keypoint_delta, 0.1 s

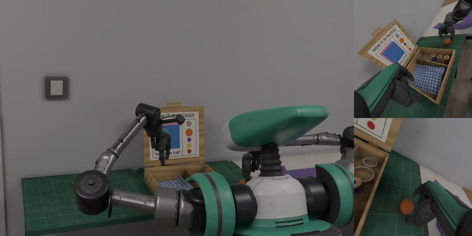R 326 670 1505, -1 100 1, 1 -1 100, 37, tips 15 11 124, 15 83 125, 6 44 74, -10 40 66, -22 39 59. L -1 550 1352, 12 99 -3, -25 0 -97, 22, tips 15 -21 124, 15 -73 125, 7 -43 74, -10 -40 66, -21 -39 60. Base. Camera 1502, 2 28 96, 100 -8 0

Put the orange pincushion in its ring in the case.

R500508500500501496500501505t500500500i500500500m500500500r500500499l500500500 L500500500t500500500i500500500m500500499l500500500 B500500500
